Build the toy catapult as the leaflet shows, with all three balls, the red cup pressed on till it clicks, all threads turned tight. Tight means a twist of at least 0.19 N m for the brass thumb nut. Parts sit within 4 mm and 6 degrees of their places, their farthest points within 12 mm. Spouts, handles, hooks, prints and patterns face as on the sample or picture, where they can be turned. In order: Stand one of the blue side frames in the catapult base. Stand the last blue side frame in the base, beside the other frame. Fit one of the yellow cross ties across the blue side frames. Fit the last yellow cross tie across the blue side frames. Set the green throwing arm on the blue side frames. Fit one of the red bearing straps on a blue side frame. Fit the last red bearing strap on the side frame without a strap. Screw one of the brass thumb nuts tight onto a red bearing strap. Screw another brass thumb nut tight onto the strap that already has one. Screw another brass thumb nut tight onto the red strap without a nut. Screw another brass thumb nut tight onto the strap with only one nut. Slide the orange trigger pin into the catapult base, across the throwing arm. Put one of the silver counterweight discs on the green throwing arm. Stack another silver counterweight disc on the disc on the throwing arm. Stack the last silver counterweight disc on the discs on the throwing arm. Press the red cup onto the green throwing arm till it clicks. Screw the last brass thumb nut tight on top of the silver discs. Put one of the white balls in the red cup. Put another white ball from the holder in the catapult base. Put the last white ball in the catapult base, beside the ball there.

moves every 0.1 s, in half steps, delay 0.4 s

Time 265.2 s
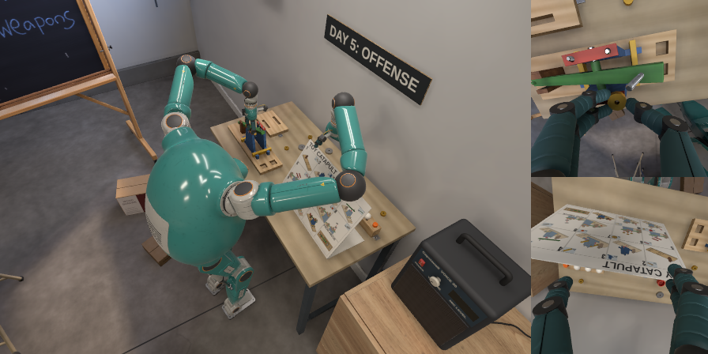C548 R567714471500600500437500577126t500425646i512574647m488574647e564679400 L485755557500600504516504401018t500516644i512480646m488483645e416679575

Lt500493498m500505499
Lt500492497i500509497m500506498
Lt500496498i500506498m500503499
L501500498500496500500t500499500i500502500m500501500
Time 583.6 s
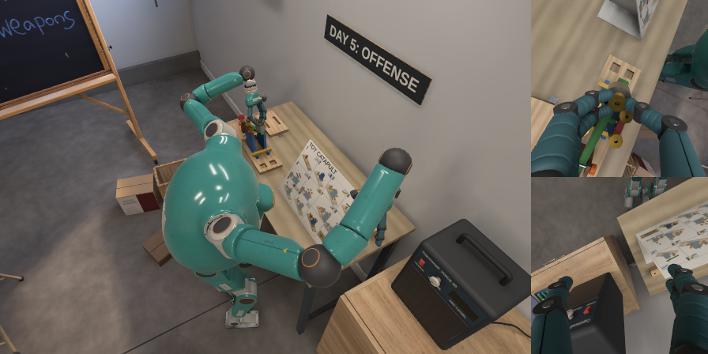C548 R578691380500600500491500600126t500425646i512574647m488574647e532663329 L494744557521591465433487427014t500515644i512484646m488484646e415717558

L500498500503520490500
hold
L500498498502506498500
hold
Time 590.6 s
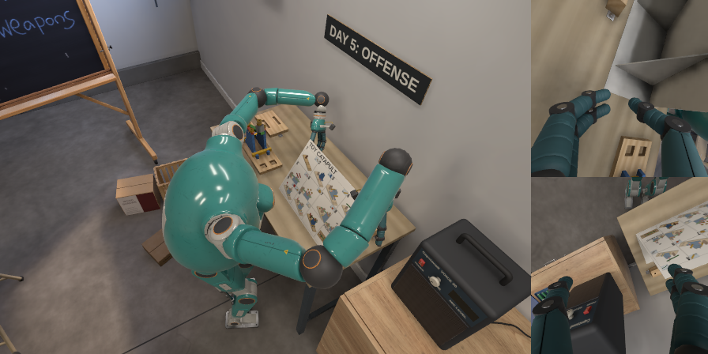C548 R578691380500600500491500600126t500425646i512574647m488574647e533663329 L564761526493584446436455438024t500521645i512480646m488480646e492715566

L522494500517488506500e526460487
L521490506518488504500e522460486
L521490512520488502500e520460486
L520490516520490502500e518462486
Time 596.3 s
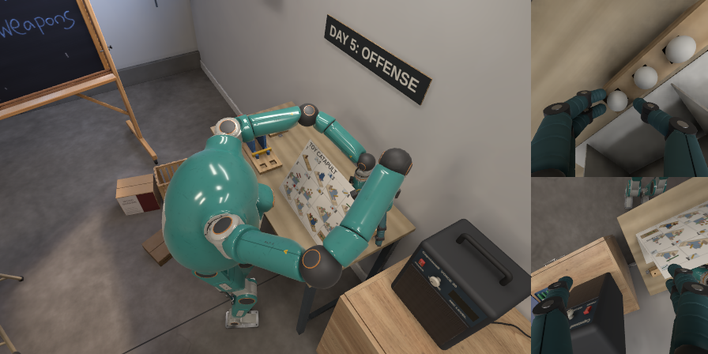C548 R578691380500600500491500600126t500425646i512574647m488574647e532663329 L601781468500600500470500405036t500527645i512474646m488474646e545697510

Lt500495500
Lt500495500i500504500m500504500
Lt500495500i500504500m500505500
Lt500495500i500504500
Lt500495500i500504500m500504500
Lt500499500i500501500m500501500
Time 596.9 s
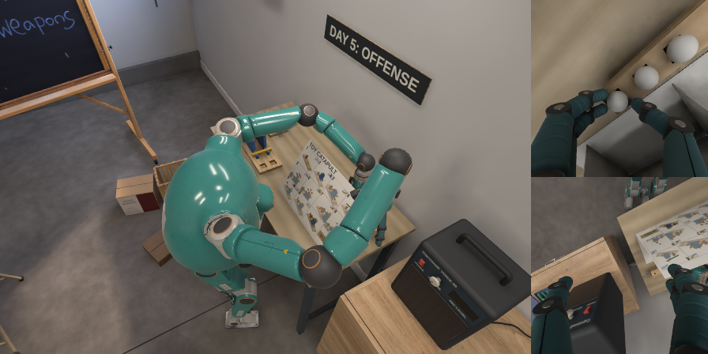C548 R578691380500600500491500600126t500425646i512574647m488574647e532663329 L601781468500600500470500405030t500524645i512477646m488477646e545698510

Lt500496498i500503499m500503499
hold
Lt500495499i500505499m500505499
Lt500495499
Li500504499m500504499
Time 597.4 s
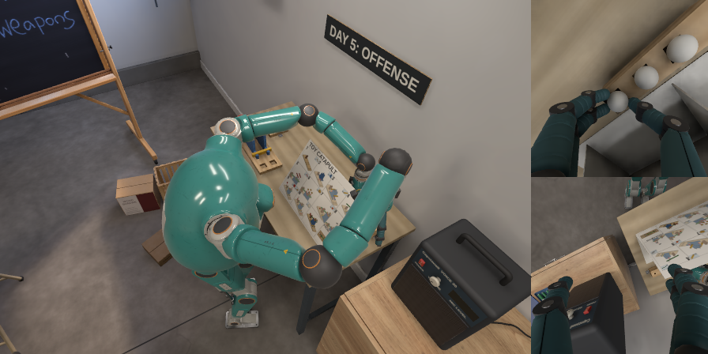C548 R578691380500600500491500600126t500425646i512574647m488574647e532663329 L601781468500600500470500405024t500520646i512479647m488480647e545698510

hold
L500498500
L500490500
L500478500
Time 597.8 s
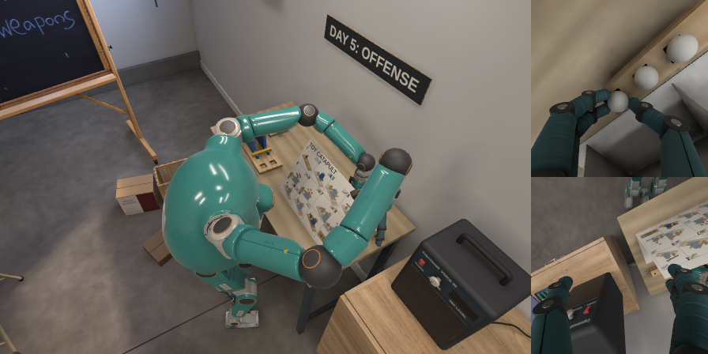C548 R578691380500600500491500600126t500425646i512574647m488574647e532663329 L601781468500600500470500405023t500520646i512480647m488480647e545698510

L498460504500498500500
L493446513500494500500
L478450534498484500500
L464464556496472500500
L454474572496466500500
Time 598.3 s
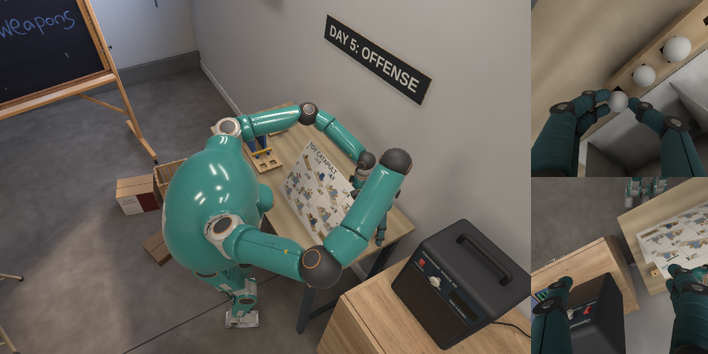C548 R578691380500600500491500600126t500425646i512574647m488574647e532663329 L601778468500600500470500405023t500520646i512480647m488480647e544696510

L452474575496466500500e451462579
L450476577494464499500e443464578
L450476573494464499500
L452474575494464501500
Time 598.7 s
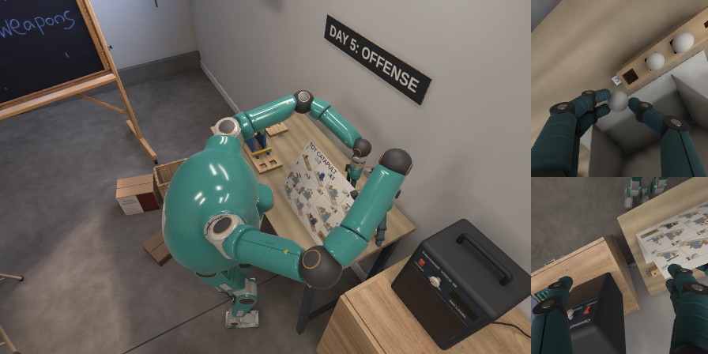C548 R578691380500600500491500600126t500425646i512574647m488574647e532663329 L595768477501600498485498401023t500520646i512480647m488480647e540688520

L452476575494464501500
L452476575494464501500
L450476575496464502500
L450476575496464502500
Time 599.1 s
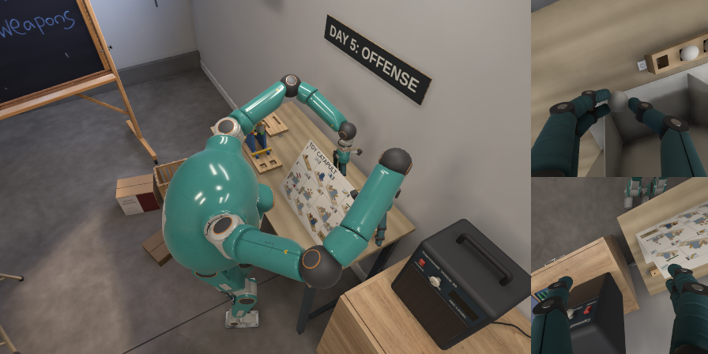C548 R578691380500600500491500600126t500425646i512574647m488574647e532663329 L585763493503600494511494401023t500520646i512480647m488480647e528681537

L452476575494464501500
L452476575494464503500e421494544
L452476575494466503500e420496534
L452476575494466503500
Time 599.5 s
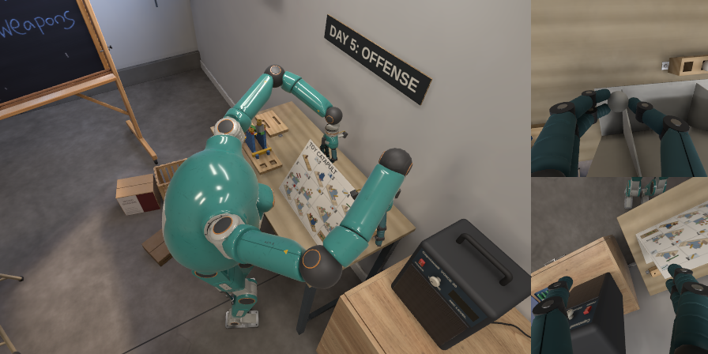C548 R578691380500600500491500600126t500425646i512574647m488574647e533663329 L574758510505599491538490408023t500520646i512480647m488480647e512678551

L450476575494464503500
L450478573492464503500
L450480573491466505500
L448484573493466505500
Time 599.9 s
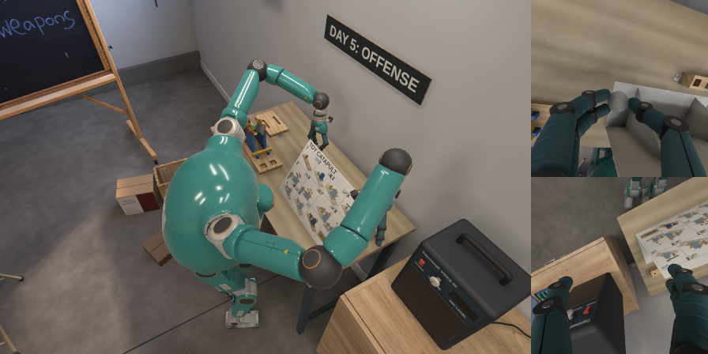C548 R578691380500600500491500600126t500425646i512574647m488574647e533663329 L563753526507599487561485422023t500520646i512480647m488480647e494677560

L446488569493466505500
L442492568493464505500
L440494568493464505500
L438498568491464505500
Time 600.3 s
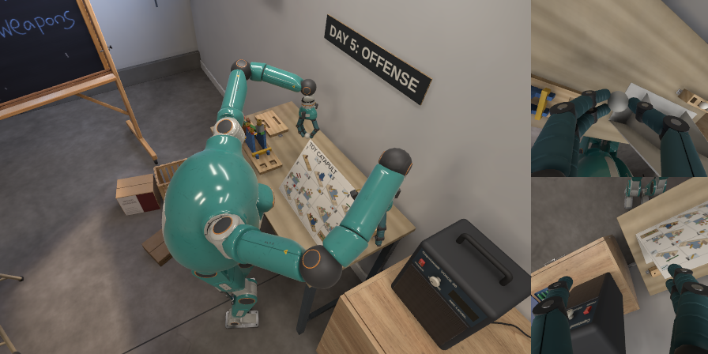C548 R578691380500600500491500600126t500425646i512574647m488574647e533663329 L552748542508598483580483442023t500520646i512480647m488480647e476680566

L437502566491466505500e436522497
L435506561491466505500e442526496
L435510561491466507500
L431512561491466507500
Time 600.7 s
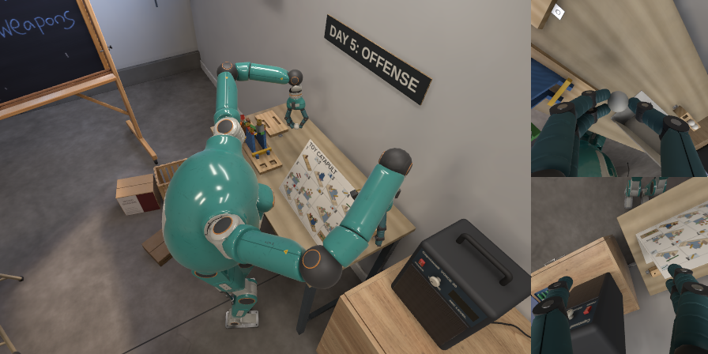C548 R578691380500600500491500600126t500425646i512574647m488574647e533663329 L539746557510597479593483467023t500520646i512480647m488480647e460684567

L431514559493466507500
L429514559493464507500
L431514559491466507500
L431516561491466509500e469510489
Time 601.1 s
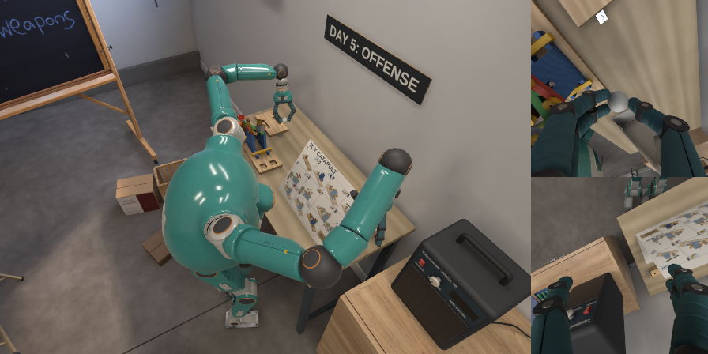C548 R578691380500600500491500600126t500425646i512574647m488574647e533663329 L525748571512596475599486493023t500520646i512480647m488480647e447688566

L429516559491466509500e475510491
L431516559491466509500e481506492
L429516561491466509500e488502495
L429516559489466509500e496502498
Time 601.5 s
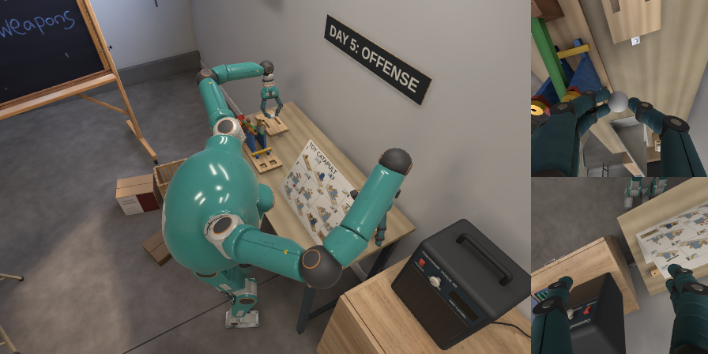C548 R578691380500600500491500600126t500425646i512574647m488574647e532663329 L509751584514595472598492520023t500520646i512480647m488480647e437690563

L431514559489468509500e502502500
L431514559491468509500e511500507
L431516559491466511500e519502510
L431518559491466511500e531508515
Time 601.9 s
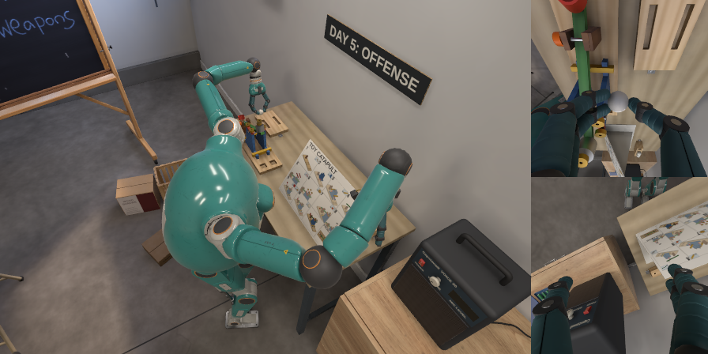C548 R578692380500600500491500600126t500425646i512574647m488574647e533664329 L494755596515594469589500545023t500520646i512480647m488480647e433692562

L436516557491470511500e544512519
L451516541493478507500
L469512525495484506500
L476512518497488506500e519524506
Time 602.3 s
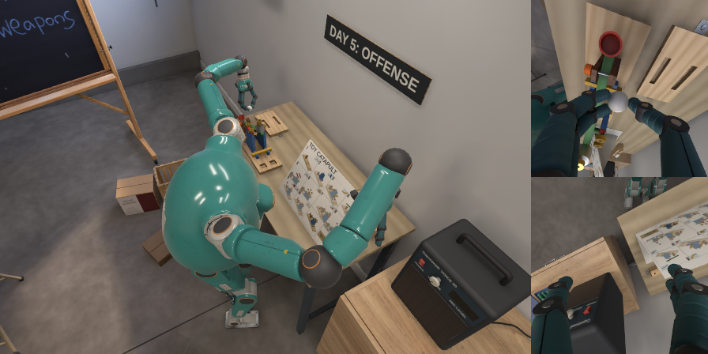C548 R578691380500600500491500600126t500425646i512574647m488574647e532663329 L478758609517592465575511565023t500520646i512480647m488480647e435692563

L480510520500490504500e516540504
L480518514498490504500e514548501
L492526501e502538500
L501530494e490526497
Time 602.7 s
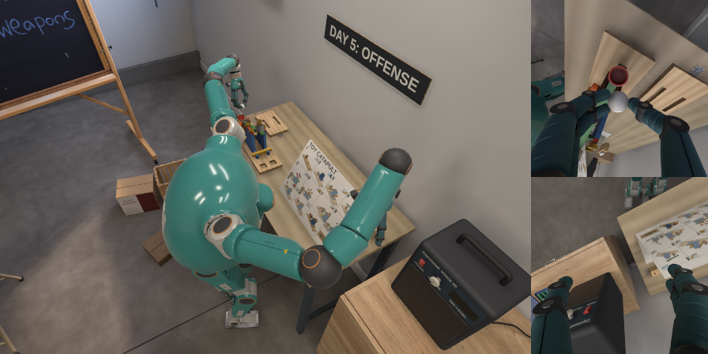C548 R578691380500600500491500600126t500425646i512574647m488574647e532663329 L468761617518591463563519576023t500520646i512480647m488480647e443695566

L503518494
hold
hold
hold
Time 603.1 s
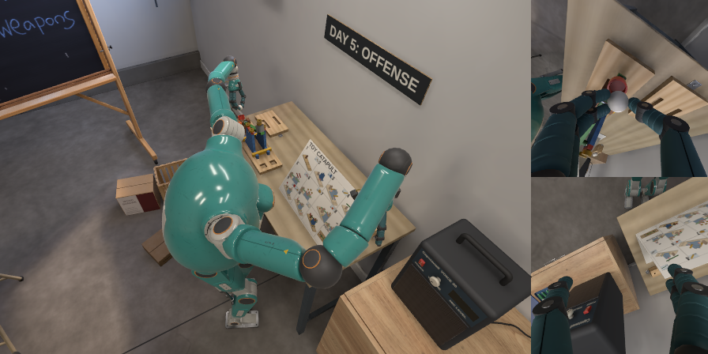C548 R578692380500600500491500600126t500425646i512574647m488574647e533663329 L466766618518591462558521578023t500520646i512480647m488480647e445704567

L498500498502500502500
L496502496
L496502496502500502500
L500504498
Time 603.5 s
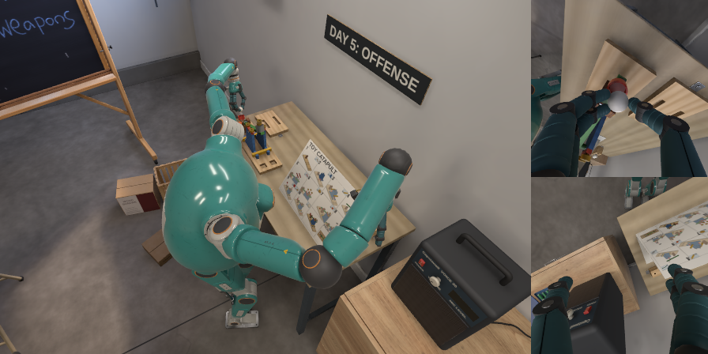C548 R578692380500600500491500600126t500425646i512574647m488574647e532663329 L466767618518591462558521578023t500520646i512480647m488480647e444705566

L502508496
L505514494
L503518492
L503520492
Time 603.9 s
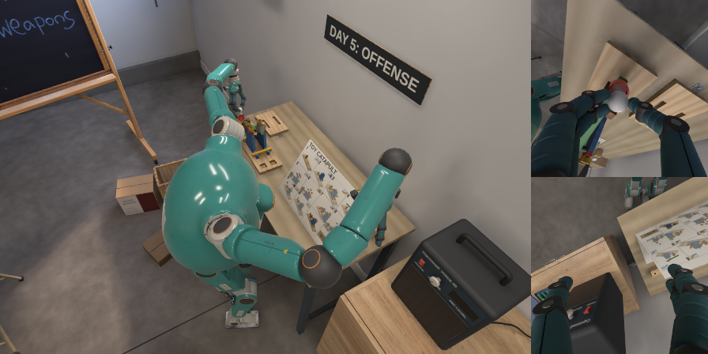C548 R578691380500600500491500600126t500425646i512574647m488574647e532663329 L465768617517592463558521579023t500520646i512480647m488480647e442705566

L503518492
L503514494
L502508496
L500504498
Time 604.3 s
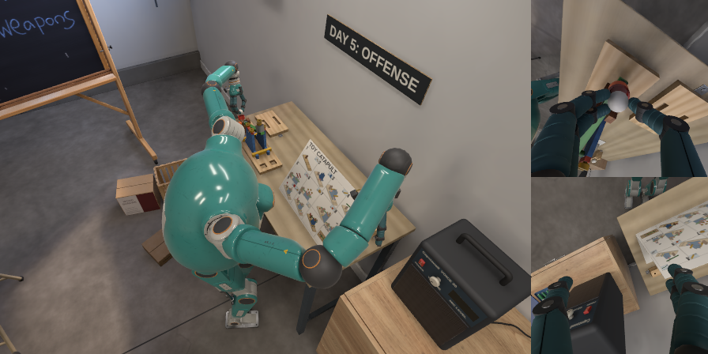C548 R578691380500600500491500600126t500425646i512574647m488574647e532663329 L466771616517592463558521579023t500520646i512480647m488480647e440706565

hold
hold
hold
Re490484501 Le500502500
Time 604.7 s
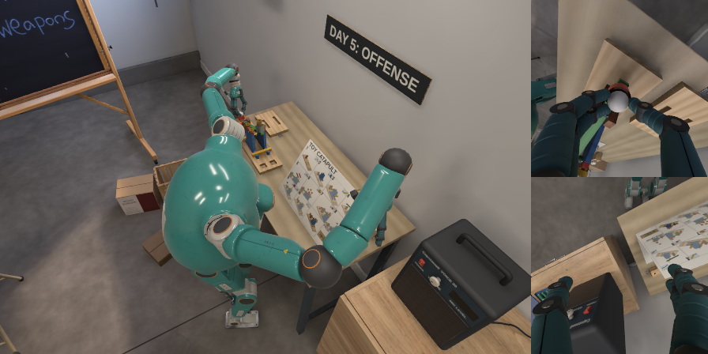C548 R578691380500600500491500600126t500425646i512574647m488574647e532663329 L467773615517592464558521579023t500520646i512480647m488480647e439707565

Re479470504
Re477468504
Re479470506
Re477466508
Re481470510
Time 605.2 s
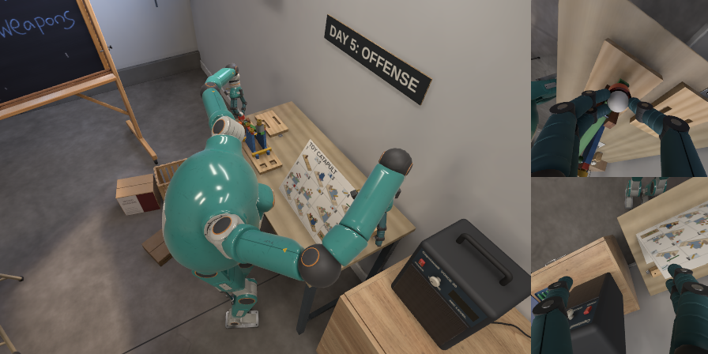C548 R578691380500600500491500600126t500425646i512574647m488574647e532662330 L467774615517592464558521579023t500520646i512480647m488480647e439707565

R500498500e479470510
Re481472512
Re478470514
Re480472514
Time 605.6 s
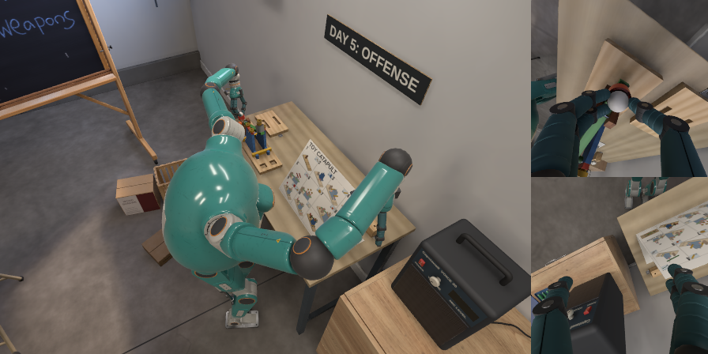C548 R578691380499600500491500600126t500425646i512574647m488574647e527655331 L467774615517592463558521579023t500520646i512480647m488480647e439708565

hold
hold
R502502498
hold
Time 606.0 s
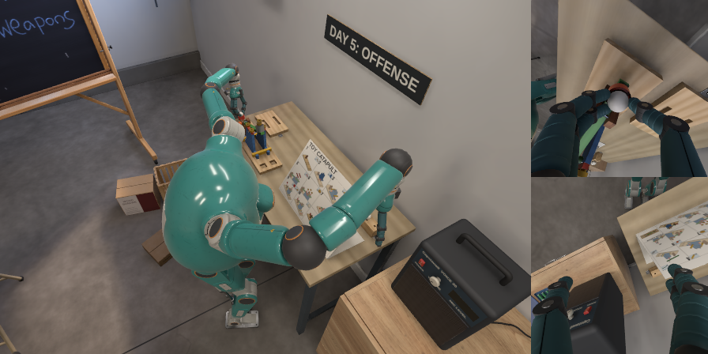C548 R578692380499600500491500600126t500425646i512574647m488574647e522649333 L467774615517592464558521579023t500520646i512480647m488480647e439708565

hold
R502514498t500503500i500497500m500497500 L500498502t500496499i500503499m500503499
R507532495t500512500i500489500m500489500 Lt500499500i500501500m500501500
R513556489i500488500m500488500e505512490 L500498500t500501500i500499500m500499500
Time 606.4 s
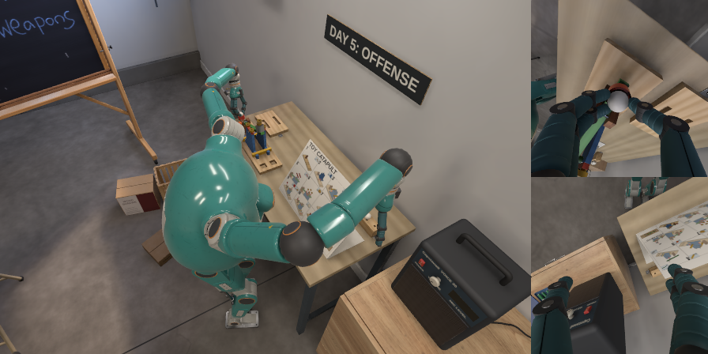C548 R578692380499600500491500600126t500425646i512574647m488574647e521647334 L467774615517592463558521579023t500520646i512480647m488480647e439707565

R517572488t500510499i500489499m500489499 L500496500t500502500i500498500m500498500
R519578488t500507499i500490499m500490499 L497486506t500503500i500496500m500496500
R519574488t500506500i500489500m500489500 L495474510502504498500
R515560490t500506500i500488500m500488500 L497470510508512497500t500503500i500499500m500498500
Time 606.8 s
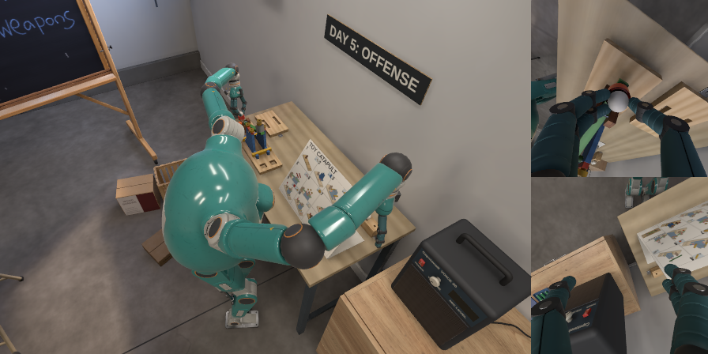C548 R579696379499600500491500600117t500433646i512566647m488566647e522648334 L467773615517592463558521579024t500520646i512479647m488480647e439707565

R511538493t500506500i500487500m500487500 L497470506514522498500
R504516496t500508500i500488500m500488500 L498476502518528498500
Rt500508500i500488500m500488500 L500482500520530498500
R500500500t500509500i500488500m500488500 L500486498520530498500
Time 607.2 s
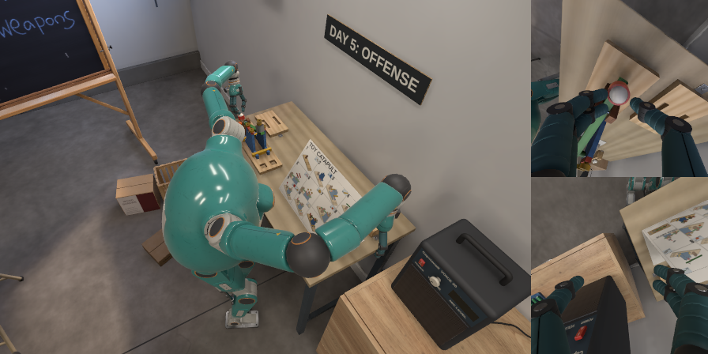C548 R583712377499600500491500600094t500442646i512553647m488553647e525653331 L466769616517592464560519578030t500523646i512476647m488477647e439706565

Rt500509500i500488500m500488500 L500486498518528500500e473476487
Rt500509500i500494500m500494500 L500486498516528502500e479466486
Rt500510500i500495500m500495500e496494504 L502486498516530502500e483466488
Rt500512500i500496500m500496500 L502486498516530502500e483468486
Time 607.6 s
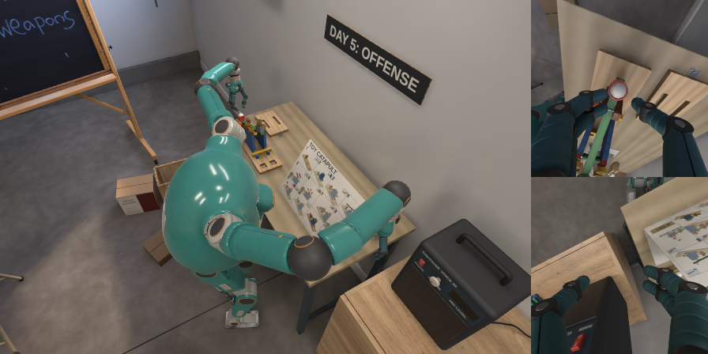C548 R584716376499600500491500600070t500451646i512538647m488538647e526655330 L466765617512596475575508565032t500525646i512476647m488476647e433702563

Rt500512500 L500488498516530502500e483468486
Rt500508498i500492498m500492498 L500488498516530504500e487468487
Rt500503500i500499500m500499500 L500488498515530506500e489470487
Rt500509498i500493499m500493499 L500490498513524505500e491480489
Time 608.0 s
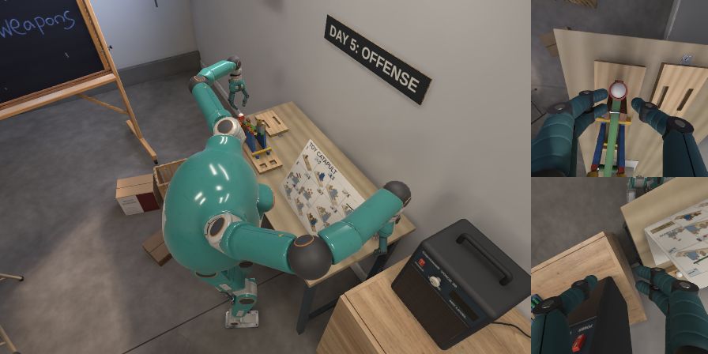C548 R584716376499600500491500600050t500462646i512529647m488529647e526654330 L466761617506599486588501548032t500525646i512476647m488476647e428696560

Rt500501501i500502501m500502501 L500492498510516503500
L500496500504510500500
Ri500504501m500504501 L500498500
hold
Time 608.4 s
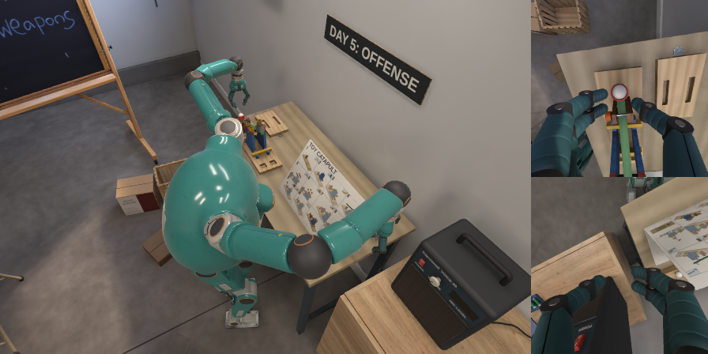C548 R584716376499600500491500600036t500472645i512524646m488524646e526654331 L466759617501600497596500527032t500525646i512476647m488476647e425689557

Rt500499500
B500500501
B500500507
B500500519
B500501534
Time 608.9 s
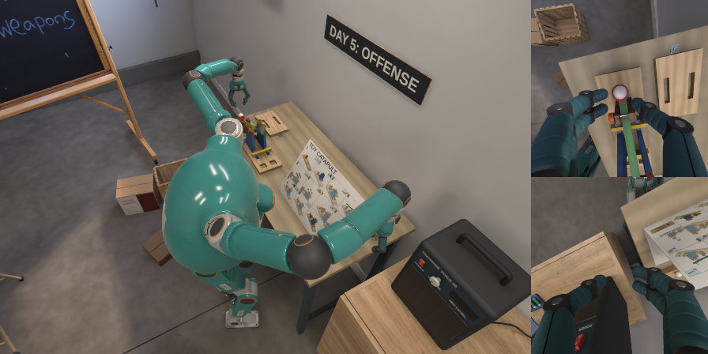C548 R584716376499600500491500600036t500473646i512526647m488526647e526654331 L466758617500600500598500521032t500525646i512476647m488476647e424687556

B500501547
B500501556
B500501565
B500501571
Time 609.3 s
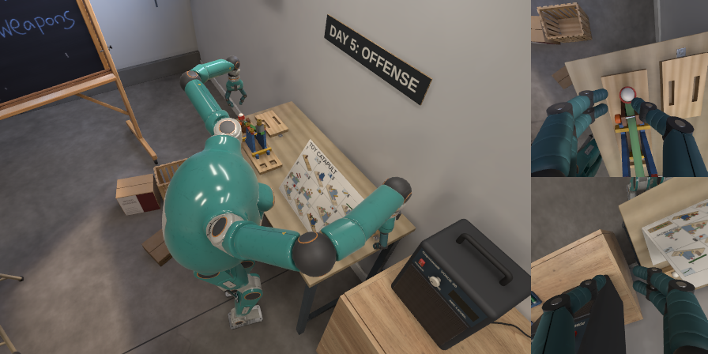C548 R586716381499600500488500599037t500472646i512526647m488526647e528654332 L459758617500600500597500525032t500525646i512476647m488476647e421687555

B500501574
B500501575
B500501572
B500501566
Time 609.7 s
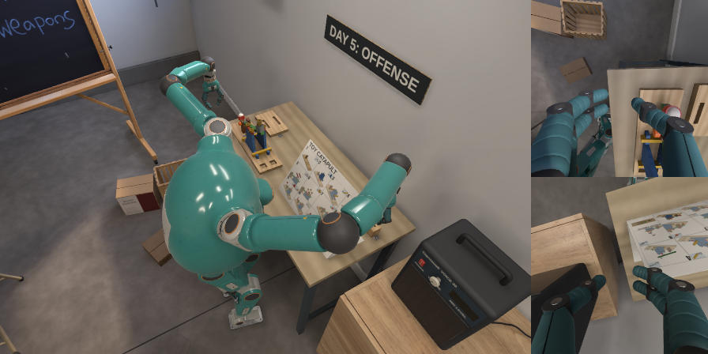C548 R593716404499600500470500595037t500472646i512526647m488526647e543654345 L425758614500600500591500542032t500525646i512476647m488476647e401687547

B500500558
B500500548
B500500536
B500501523
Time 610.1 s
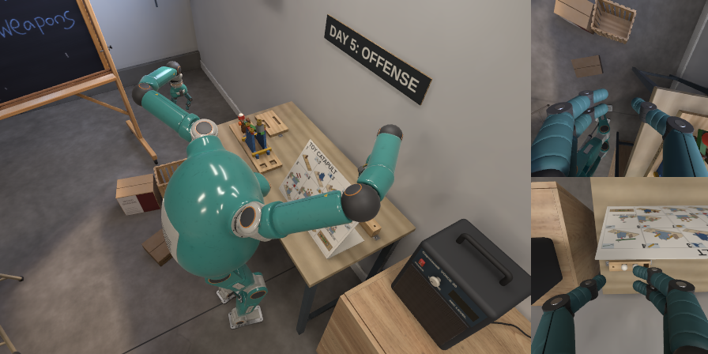C548 R595716435499600500450500586037t500472645i512526647m488526647e560654366 L385758602500600500580500561032t500525646i512476647m488476647e376687532

hold
hold
hold
hold
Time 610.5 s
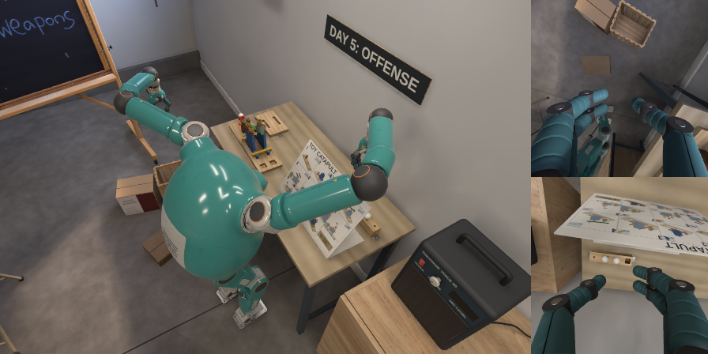C548 R593716453499600500439500579037t500472645i512526647m488526647e568654382 L363758590500600500571500571032t500525646i512476647m488476647e362687518

hold
hold
R517500504500508500500
R539504506500518500500
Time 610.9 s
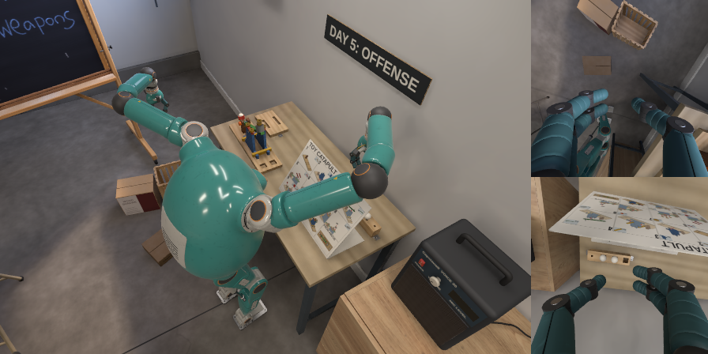C548 R593716454499600500438500579037t500472645i512526647m488526647e569654384 L362758590500600500570500571032t500525646i512476647m488476647e361687517

R558524508500534500500
R566546510500548500500
R551574508498554499500
R523596503500552497500
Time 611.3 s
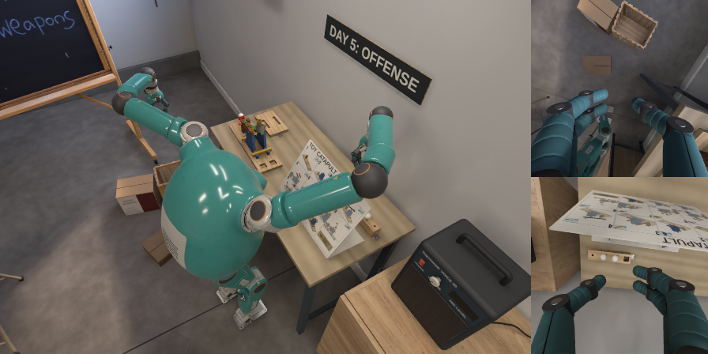C548 R596716454499600500441500581037t500472645i512526647m488526647e569654384 L362758590500600500570500571032t500525646i512476647m488476647e361687517

R506608499501550498500
R500610500501550498500e522542505
R500608500500548500500e525548505
R500608500500546500500e521544512
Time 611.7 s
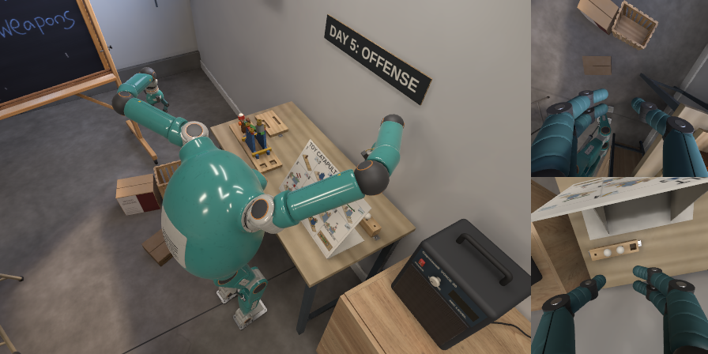C548 R607728456499600499473501596037t500472645i512526647m488526647e573659391 L362758590500600500570500571032t500525646i512476647m488476647e361687517

R500600500501542498500
R498596499500532500500e520548511
R500572500501518498500
R500546500501508498500
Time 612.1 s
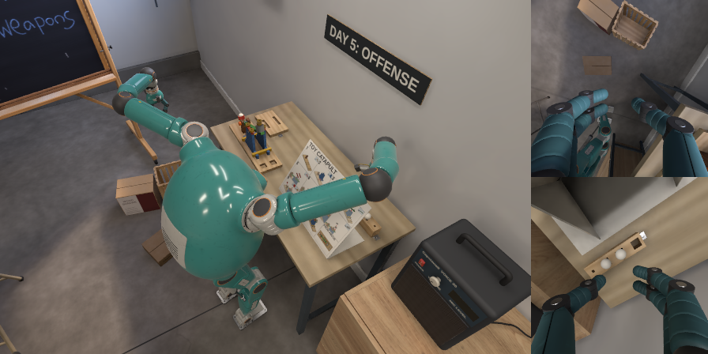C548 R608752456500600499510501600037t500472645i512526647m488526647e578668392 L362758590500600500570500571032t500525646i512476647m488476647e361688517

R500518500
hold
hold
hold
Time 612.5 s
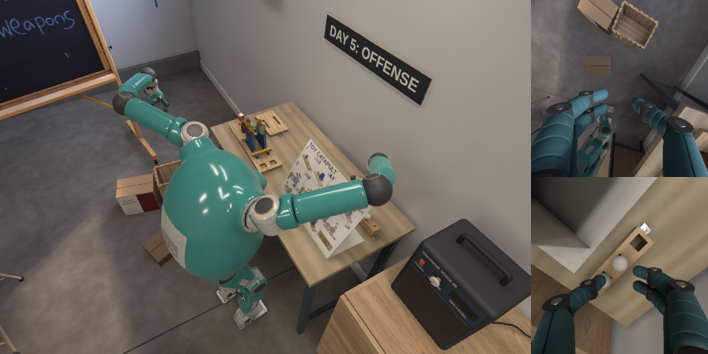C548 R608770456500600500530500595037t500472645i512526647m488526647e582677395 L362758590500600500570500571032t500525646i512476647m488476647e361688517

R497512500
R492524501
R492532501
R494534501
R497532500
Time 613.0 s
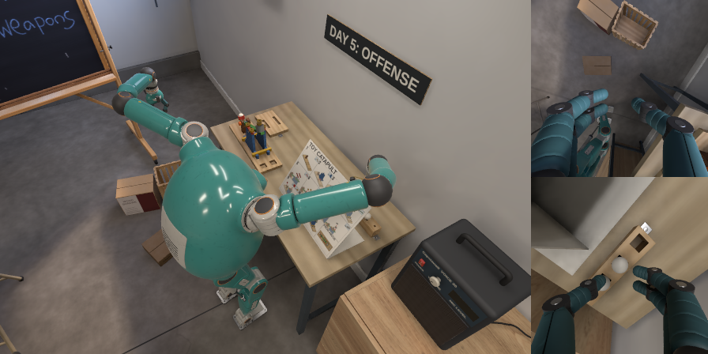C548 R607772456500600500530500595037t500472645i512526647m488526647e582678396 L362758590500600500570500571032t500525646i512476647m488476647e361688517

R497526500
R500512500
R500504500
hold
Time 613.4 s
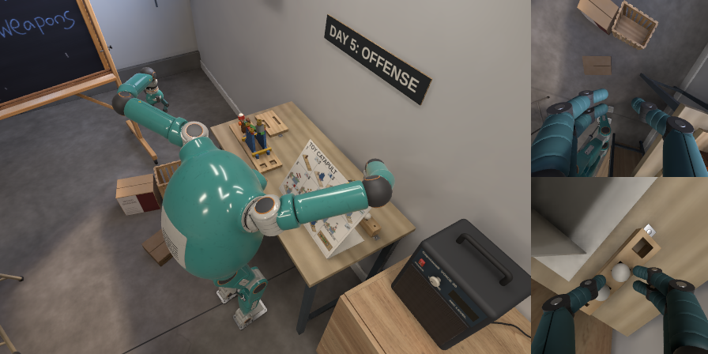C548 R606778456500600500530500595037t500472645i512526647m488526647e583681397 L362758590500600500570500571032t500525646i512476647m488476647e361688517

hold
Rt500504500i500495500m500495500
Rt500505500
Rt500505500i500494500m500494500
Rt500505500i500494500m500494500
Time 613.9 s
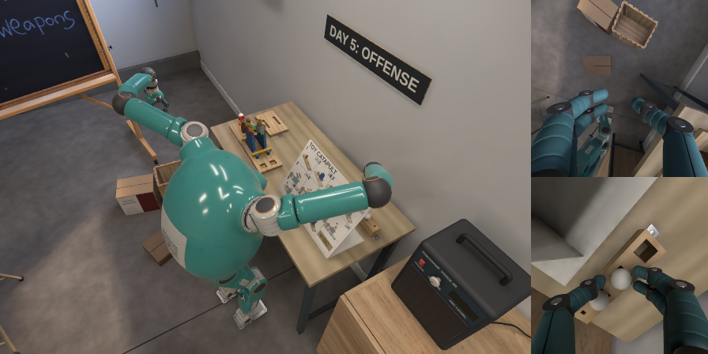C548 R606781456500600500530500595037t500472645i512526647m488526647e583683398 L362758590500600500570500571032t500525646i512476647m488476647e361688517

Rt500505500i500494500m500494500
Rt500501500i500494500m500499500
Rt500503499i500498499m500497499
Rt500505498i500497498m500496498
Rt500505498i500498498
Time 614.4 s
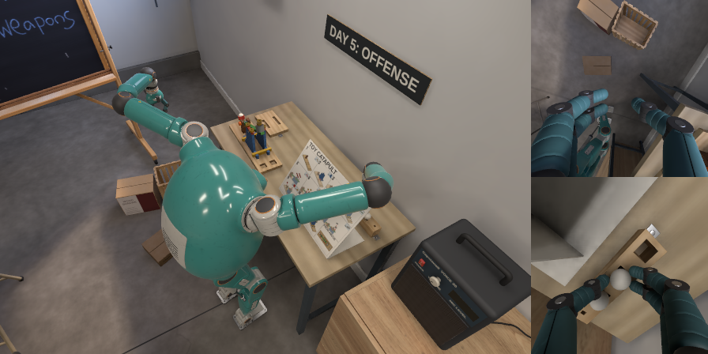C548 R606781456500600500530500595026t500478646i512520647m488520647e583683398 L362758590500600500570500571032t500525646i512476647m488476647e361688517

Rm500497499
Rt500504499i500497499
hold
hold
